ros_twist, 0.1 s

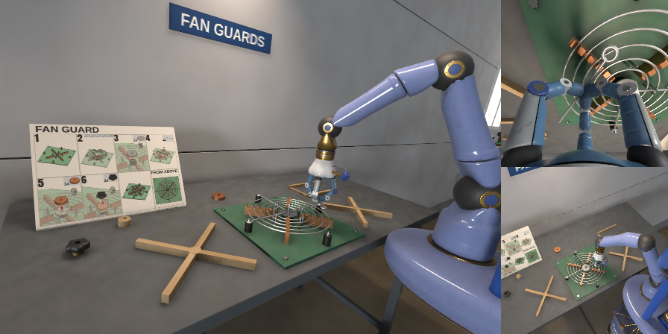R 417 211 87, -1 -1 -100, 55 84 -1, 0, tips 0 -10 132, 5 5 132, -5 5 132. Base. Camera -95 904 395, 77 -59 -25, -58 -81 10

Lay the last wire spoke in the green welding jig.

twist: {linear: {x: -0.110, y: 0.153, z: -0.002}, angular: {x: 0.01, y: 0.01, z: 1.15}}
gripper: {position: 0.008}
thumb: {thumb_x: 0.000, thumb_y: 0.000, thumb_z: 0.000}
index: {index_x: 0.000, index_y: 0.000, index_z: 0.000}
middle: {middle_x: 0.000, middle_y: 0.000, middle_z: 0.000}
cmd_vel: {linear: {x: 0.000, y: 0.000}, angular: {z: 0.00}}
